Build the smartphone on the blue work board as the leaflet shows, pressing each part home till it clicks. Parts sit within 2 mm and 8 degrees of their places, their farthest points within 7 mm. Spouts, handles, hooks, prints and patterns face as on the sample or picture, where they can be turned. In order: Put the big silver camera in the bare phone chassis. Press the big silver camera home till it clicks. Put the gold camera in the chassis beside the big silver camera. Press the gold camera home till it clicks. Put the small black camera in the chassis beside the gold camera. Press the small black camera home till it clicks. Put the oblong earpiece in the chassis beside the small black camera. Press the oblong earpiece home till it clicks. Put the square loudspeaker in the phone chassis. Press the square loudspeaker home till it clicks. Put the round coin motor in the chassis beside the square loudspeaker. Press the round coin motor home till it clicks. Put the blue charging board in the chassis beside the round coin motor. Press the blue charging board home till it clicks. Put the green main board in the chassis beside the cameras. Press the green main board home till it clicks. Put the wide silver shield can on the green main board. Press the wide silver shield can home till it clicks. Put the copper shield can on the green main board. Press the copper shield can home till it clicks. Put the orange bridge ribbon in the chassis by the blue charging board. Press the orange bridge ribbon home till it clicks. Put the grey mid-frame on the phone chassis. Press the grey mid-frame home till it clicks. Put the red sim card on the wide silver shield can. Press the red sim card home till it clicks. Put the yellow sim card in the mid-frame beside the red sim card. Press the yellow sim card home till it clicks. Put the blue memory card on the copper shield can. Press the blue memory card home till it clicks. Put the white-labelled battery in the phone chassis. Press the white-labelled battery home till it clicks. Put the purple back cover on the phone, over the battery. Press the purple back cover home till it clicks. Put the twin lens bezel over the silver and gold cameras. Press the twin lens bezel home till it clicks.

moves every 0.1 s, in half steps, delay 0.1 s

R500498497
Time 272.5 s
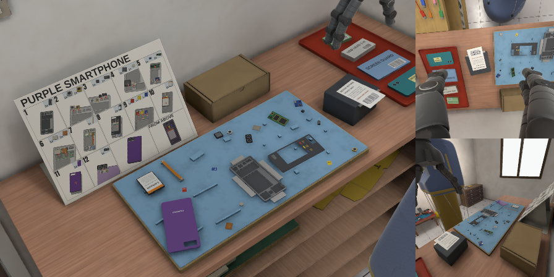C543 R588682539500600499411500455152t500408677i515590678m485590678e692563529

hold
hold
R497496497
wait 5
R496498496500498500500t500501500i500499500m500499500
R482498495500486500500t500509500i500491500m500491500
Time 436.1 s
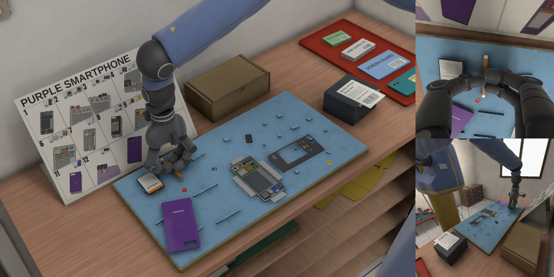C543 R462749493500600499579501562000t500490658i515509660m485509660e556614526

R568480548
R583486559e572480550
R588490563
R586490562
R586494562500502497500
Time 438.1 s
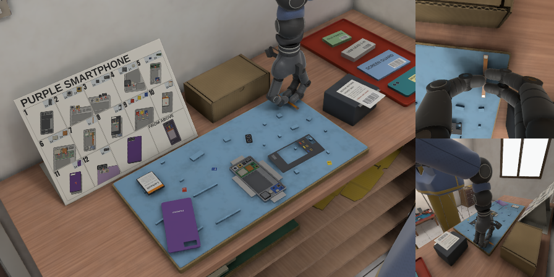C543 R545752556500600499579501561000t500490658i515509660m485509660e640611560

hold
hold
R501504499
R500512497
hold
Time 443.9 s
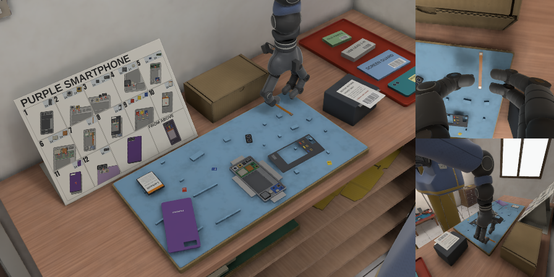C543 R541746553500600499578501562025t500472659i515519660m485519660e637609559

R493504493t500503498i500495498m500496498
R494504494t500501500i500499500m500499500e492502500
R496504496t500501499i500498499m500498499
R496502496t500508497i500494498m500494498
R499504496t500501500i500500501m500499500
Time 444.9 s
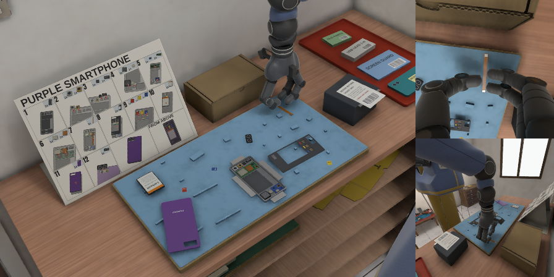C543 R540749552500600499578501563011t500482659i515515660m485516660e635610559

hold
R500506497
R500516497
R500518497
R501514499
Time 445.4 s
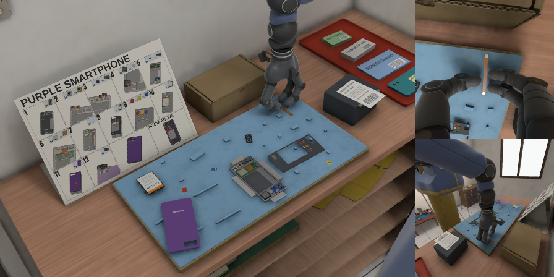C543 R540753552500600499578501563011t500482659i515516660m485516660e634612559

R501508499
R500502497
hold
hold
Rt500506500i500495500m500495500
hold
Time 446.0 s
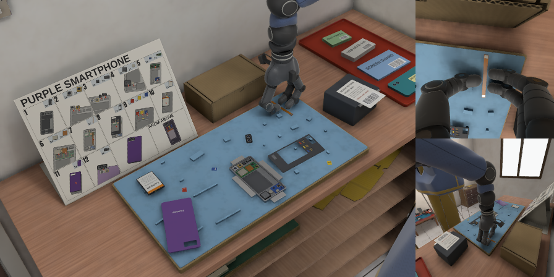C543 R540754552500600499578501563011t500483659i515516660m485516660e634613559

Ri500495500m500495500
Rt500504500i500495500m500495500
R500500497t500503500i500496500m500495500
Rt500503500i500496500
Rt500500499i500500499m500500499
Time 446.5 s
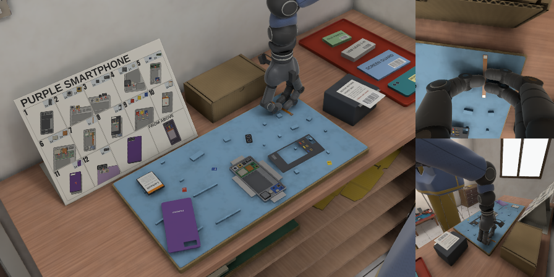C543 R540754552500600499578501563000t500490659i515509660m485509660e634613559

Rt500501498i500499499m500499499
hold
Rt500502499i500498500m500498500
hold
hold
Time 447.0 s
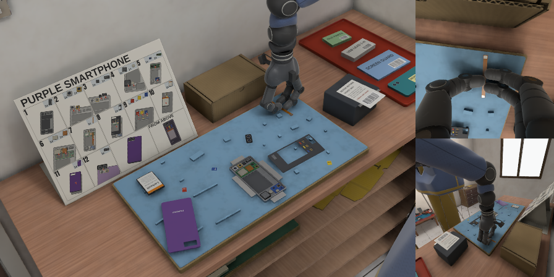C543 R540754552500600499578501563000t500489658i515509659m485509659e634613559

R500494497
R500488497
R500478497
R499468493
R494468476
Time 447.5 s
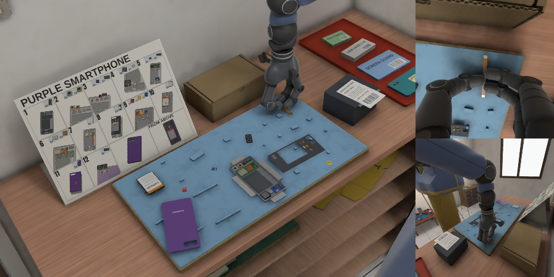C543 R540751552500600499578501563000t500489658i515508660m485509660e635611559

R488472453
R483480430500502500500e477490497
R481484413
R478488407500502500500
R478492405500502500500
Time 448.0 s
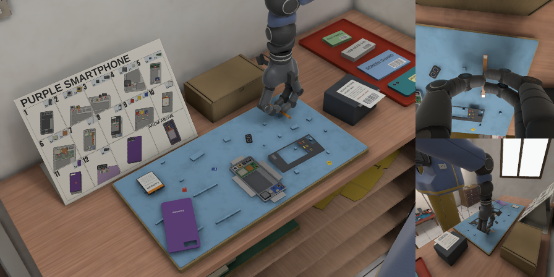C543 R536745535500600499579501562000t500489658i515508660m485509660e628608558

R480496406499504499500
R478498405e448504492
R477498406500502500500e442504489
R477498406500502500500e442508489
R478502405e441510487
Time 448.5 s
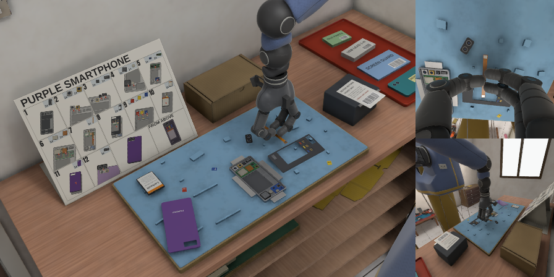C543 R530745509500600499580500560000t500489658i515508660m485509660e613609555

R478506407499502501500
R480506415
R484508422500502500500
R489512442
R492512466
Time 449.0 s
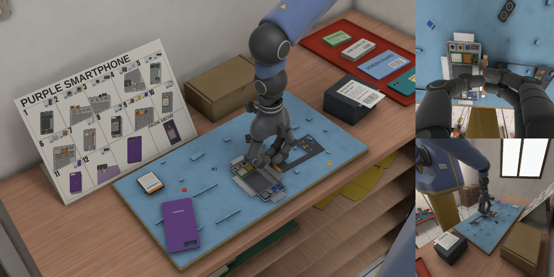C543 R525747486500600499581501558000t500489658i515508660m485509660e596613550

R496506484
R500502494
hold
hold
R497504497500502500500
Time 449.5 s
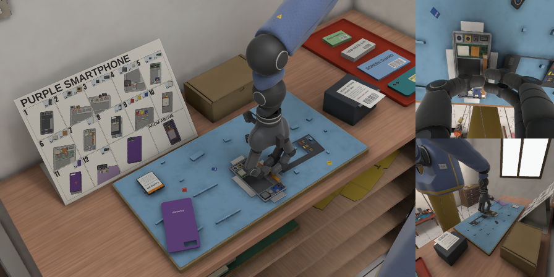C543 R524749483500600499581501558000t500489658i515508660m485509660e595614550

R497510497
R499510496500502500500
R500504497
hold
R499498499
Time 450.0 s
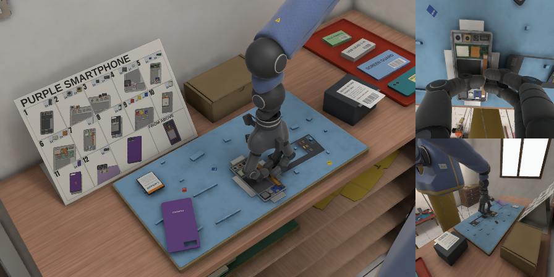C543 R524751483500600499582501557000t500489658i515508660m485509660e594616550

hold
R500498497
Rt500502500i500498499
Rt500501500i500499500m500499500
Rt500499500i500501500m500501500
Rt500497500i500502500m500502500
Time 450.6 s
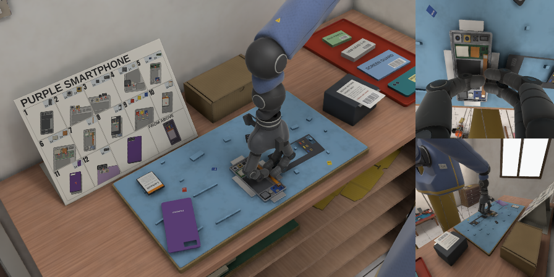C543 R524751483500600499582501557000t500489659i515508660m485509660e594616550

Rt500496500i500504500m500504500
Rt500495500i500505500m500505500
Rt500493500i500506500m500506500
Rt500494500i500505500
Rt500495500m500503500
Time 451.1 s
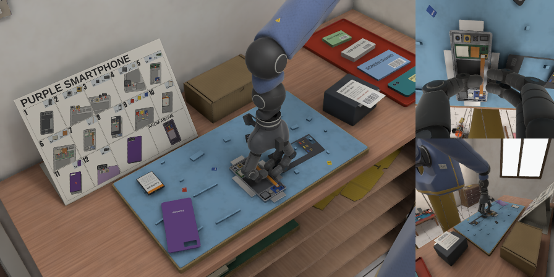C543 R524751483500600499582501557010t500482659i515514660m485515660e594616550

Rt500497500
Rt500499500
Rt500501500
Rt500502500
Rt500502500
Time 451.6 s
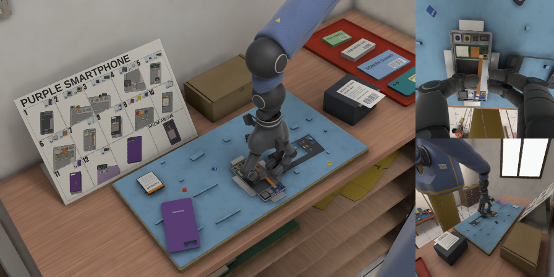C543 R524751483500600499582501557015t500479658i515517660m485517660e594616550

hold
Rt500501500
Rt500501500
Rt500496500i500505500m500505500
R500492497t500494500i500507500m500507500
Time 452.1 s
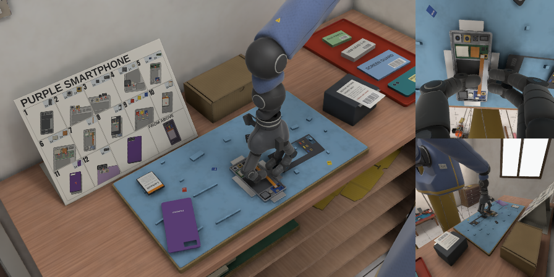C543 R524751483500600499582501557014t500481658i515517660m485517660e594616550

R501488499501498499500t500494500
R504490504504488493500
R508496509510478488500e462476481
R511498509513474485500
R511496509513476485500
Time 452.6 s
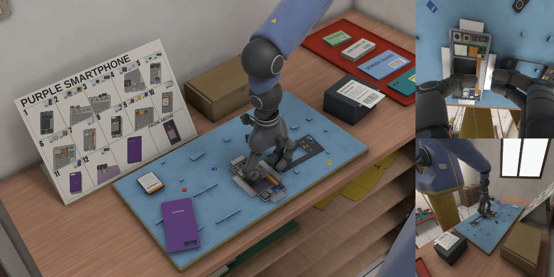C543 R526750485507600506573491568026t500475658i515523660m485523660e587611546

R508498506510484490500
hold
R502500496
R500502497
R499504496
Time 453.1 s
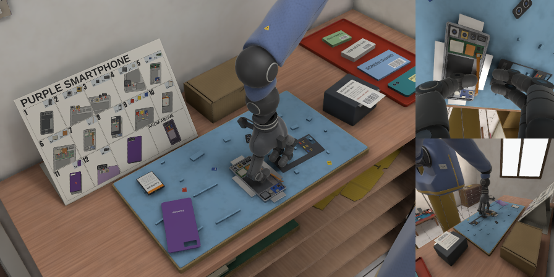C543 R527750486510599510568485572026t500475658i515523660m485523660e583609543

R499506496
R501504499500504500500
R503500500500506500500
R503496500500508500500
R503496500500508500500
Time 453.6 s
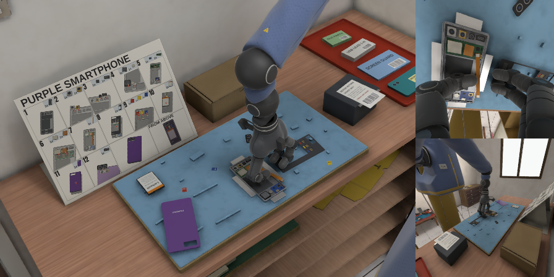C543 R528751487511599510571485569026t500475658i515523660m485523660e583611544

R501498499
R500500497
R499502496
R499506496
R499516496
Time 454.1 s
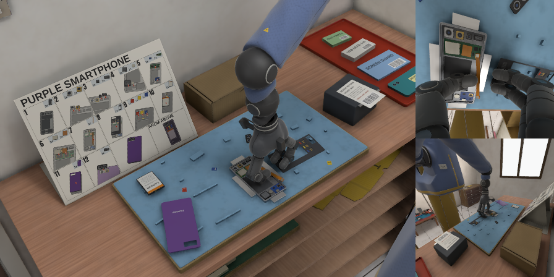C543 R528752487511599509572486568025t500476657i515523660m485523660e583611544

R500524497
R501522499t500497504
Rt500495507
R506500503t500493508
R507482504t500492509
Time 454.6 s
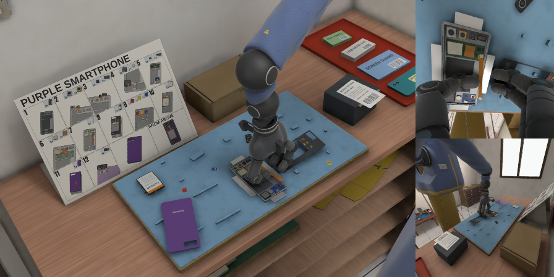C543 R527753486510599508572487568022t500479654i515523660m485523660e584613545

R504474502t500493507
R502474496t500495504
R502482496t500501499
R502492496t500503497
Re500496500
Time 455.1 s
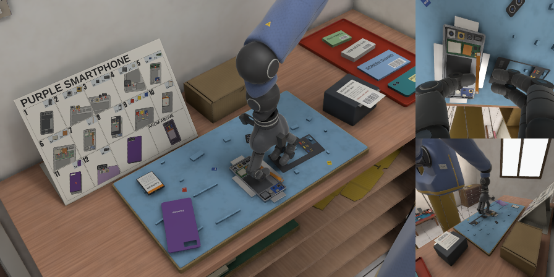C543 R528748487511599509572486568028t500473661i515523660m485523660e585609544

Rt500502498
hold
hold
hold
R492498491496508507500t500501500i500499500m500499500
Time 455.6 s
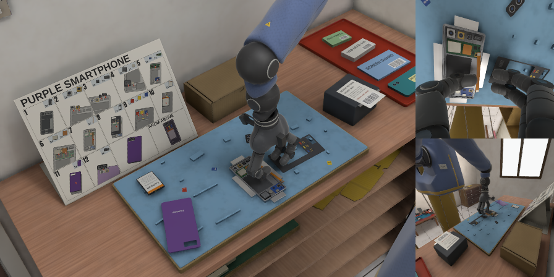C543 R528748487511599509572485568027t500474659i515523660m485523660e584608544

R486498486488518514500
R485500484487520515500
R485500484488518514500
R490500490493512510500
hold
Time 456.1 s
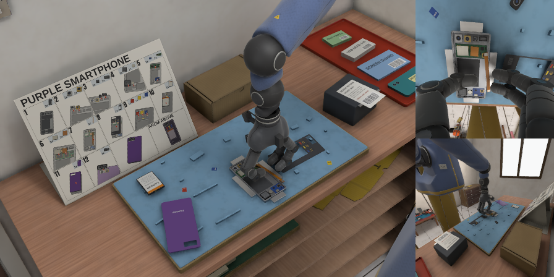C543 R524749483500600499582500557025t500475659i515523660m485523660e594613549

R499498496
hold
hold
R501496499
R503496497500496500500
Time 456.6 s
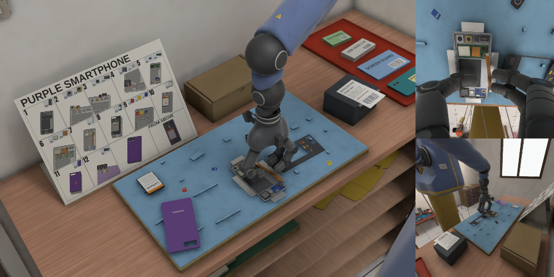C543 R524749483500600499582501557025t500475659i515523660m485523660e595614550

R503498494499478501500
R502500493499460501500
R502500493500454503500e503492500
R503502492500452503500
R504502493499450501500
